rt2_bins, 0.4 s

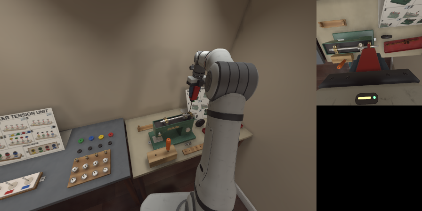R 627 -111 373, 0 0 -100, 28 -96 0, 42. Base. Camera 10 146 767, 79 -3 -62, -4 -100 0

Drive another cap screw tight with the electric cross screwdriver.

0 128 127 123 128 128 128 185 128 128 128
